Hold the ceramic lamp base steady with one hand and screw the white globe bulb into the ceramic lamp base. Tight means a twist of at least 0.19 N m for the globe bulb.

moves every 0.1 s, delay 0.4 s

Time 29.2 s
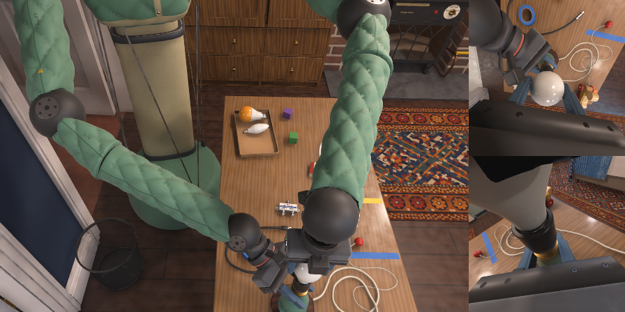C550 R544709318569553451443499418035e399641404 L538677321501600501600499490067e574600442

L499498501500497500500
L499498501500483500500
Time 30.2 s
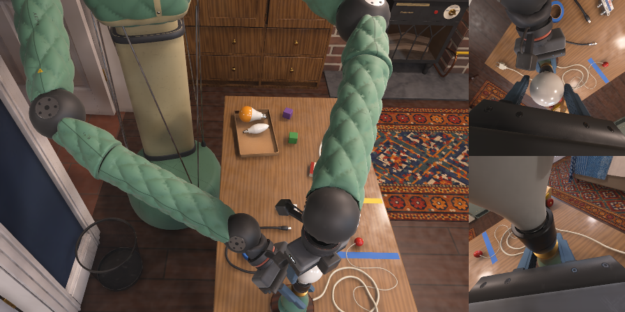C550 R544709317570553452443500418035e399641404 L538677322500600501581499558067e574601443

L499497501500443500500
L499499501501443500500e487508491
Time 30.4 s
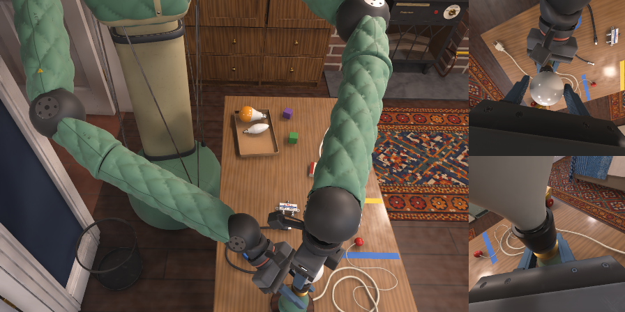C550 R544709317570553452443500418035e399641404 L539677321499600501552499585067e574602443

L498499501501444499500
L498498501500444499500
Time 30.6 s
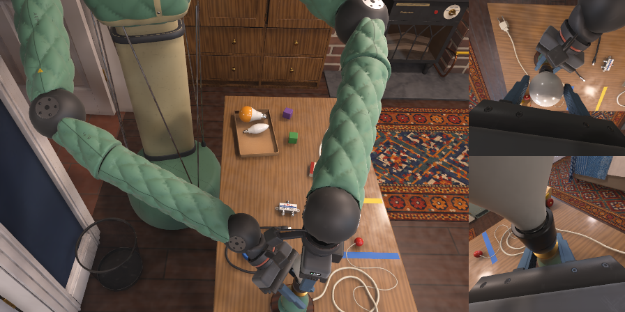C550 R544709317570553452443500418035e399641404 L538677322500600501513499599067e573603443

L498498501500443499500e488508493
L499498501500443500500
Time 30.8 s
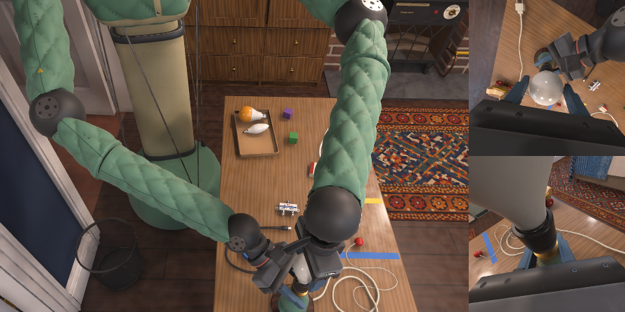C550 R544709317570553452443500418035e399641404 L538677321499600501472499596067e574604444

L499497501500444500500
L499498502500444500500e488509492
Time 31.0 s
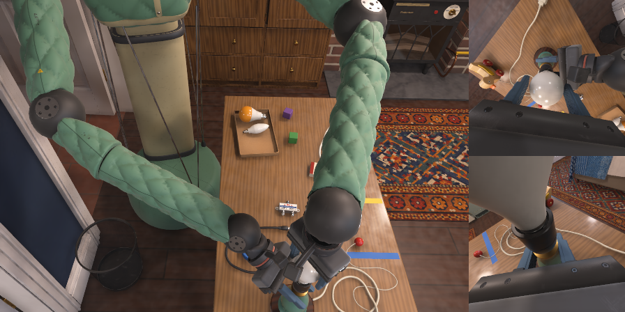C550 R544709317570553452443500418035e399641404 L538677321499600501437499577067e573605443

L499498501500444499500
L499498501500443499500
